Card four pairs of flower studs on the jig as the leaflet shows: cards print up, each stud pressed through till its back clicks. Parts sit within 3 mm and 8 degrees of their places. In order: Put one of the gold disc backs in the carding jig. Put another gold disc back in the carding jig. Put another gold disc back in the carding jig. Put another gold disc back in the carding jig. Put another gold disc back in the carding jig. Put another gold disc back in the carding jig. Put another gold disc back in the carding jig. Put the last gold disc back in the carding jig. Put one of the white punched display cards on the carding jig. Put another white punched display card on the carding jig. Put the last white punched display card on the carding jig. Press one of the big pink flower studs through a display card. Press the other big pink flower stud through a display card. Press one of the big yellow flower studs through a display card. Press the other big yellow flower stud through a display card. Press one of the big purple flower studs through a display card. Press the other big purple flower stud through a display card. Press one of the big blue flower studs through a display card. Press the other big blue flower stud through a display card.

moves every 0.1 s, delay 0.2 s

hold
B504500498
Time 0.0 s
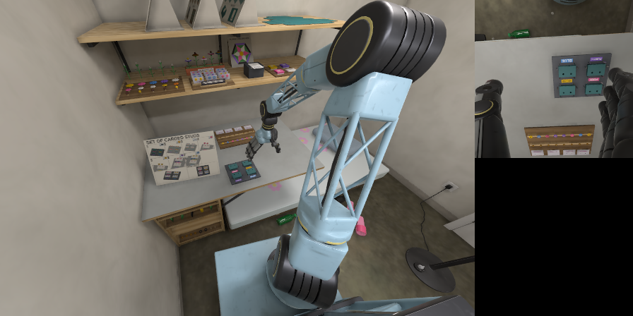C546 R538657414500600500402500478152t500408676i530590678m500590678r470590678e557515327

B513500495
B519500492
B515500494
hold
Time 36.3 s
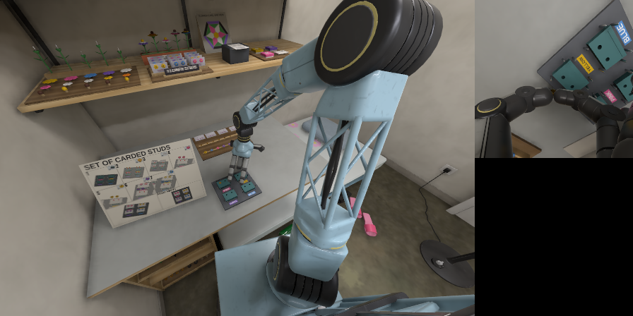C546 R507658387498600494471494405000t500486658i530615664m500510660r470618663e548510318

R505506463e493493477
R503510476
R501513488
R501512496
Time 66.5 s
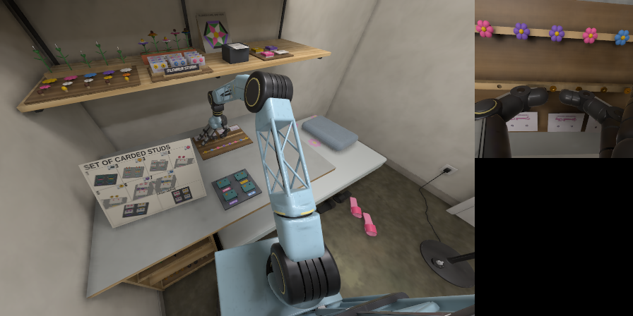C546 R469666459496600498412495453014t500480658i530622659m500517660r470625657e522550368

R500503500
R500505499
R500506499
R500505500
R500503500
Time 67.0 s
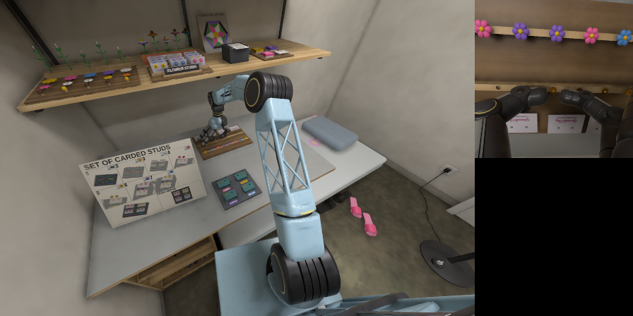C546 R469667459496600498412495453014t500480658i530622659m500517660r470625657e522551369

R500501500
Rt500503500i500503497m500497500
Rt500505500m500495500
hold
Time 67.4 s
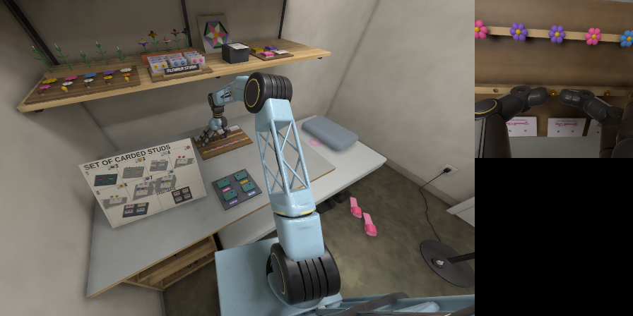C546 R469669459496600498412495453014t500480658i530622659m500517660r470625657e522551369

Rt500504500i500503497m500495500
Rt500504500m500495500
Rt500504500m500495500
Rt500501500m500499500
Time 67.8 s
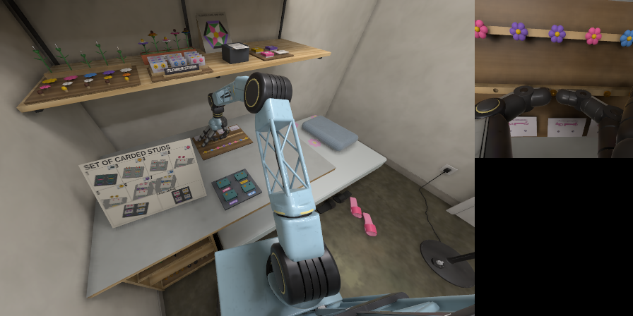C546 R469669459496600498412495453004t500485658i530621660m500512660r470625657e522551369

Rt500500499i500503498m500499499r500497502
Rt500499499i500501499r500495504
Ri500499500r500494505
Ri500498502r500495504
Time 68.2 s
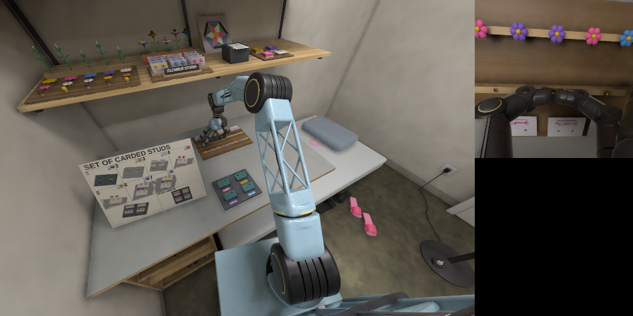C546 R469669459496600498412495453001t500486658i530621660m500510660r470624657e522551369

Rt500501500i500495504m500498499r500496504
Rr500497503
R501499500i500499501
R501498500r500501499
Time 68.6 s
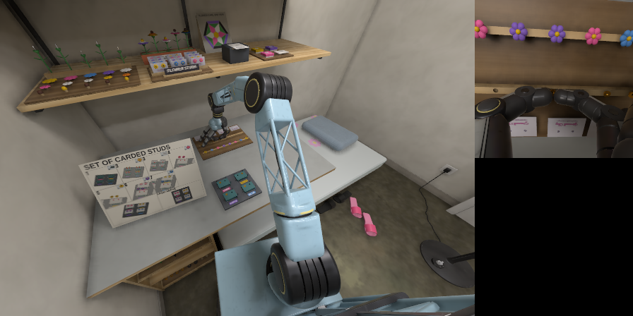C546 R469669459496600498412495453001t500486657i530621661m500510660r470618662e522551369

R500496500
R500493500
R500491498r500499500
R502491496
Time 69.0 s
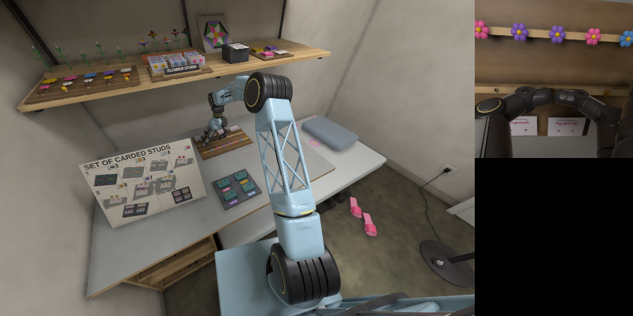C546 R469668459496600498412495453001t500486658i530619662m500510660r470618663e522551369

R504492489r500497502
R508494479
R512494469500500501500
R515494460
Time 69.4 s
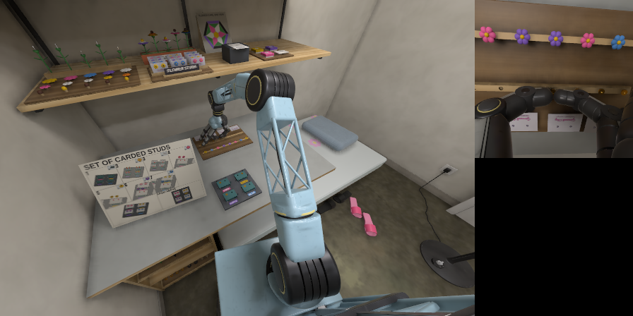C546 R470665457496600498412495453001t500486658i530619662m500510660r470616663e523548366

R517495454
R518497450e510468469
R519499449499499500500e510470468
R519499448
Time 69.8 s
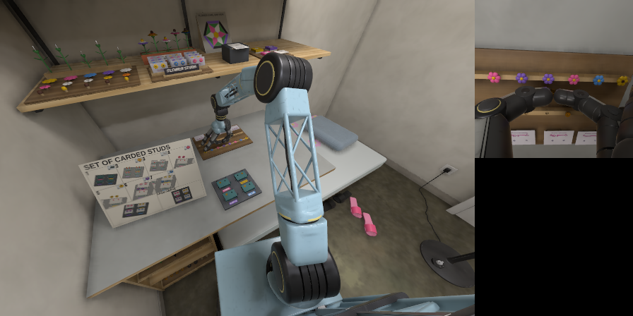C546 R476663441495600499412495453001t500486658i530619662m500510660r470615664e528535356

R519499448
R518499448
R518499449498499501500
R518500449
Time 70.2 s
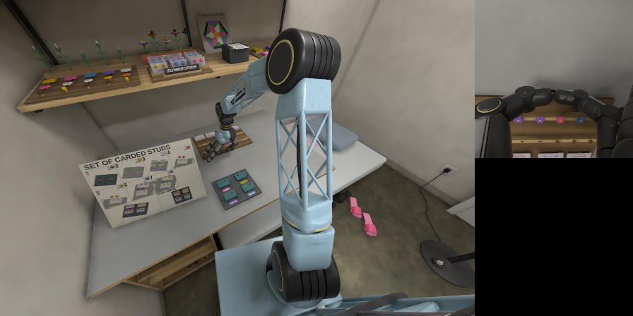C546 R483662419495600499412495452001t500486658i530620662m500510660r470615664e533522341

R518499448
R517499448
R516498448
R514498448
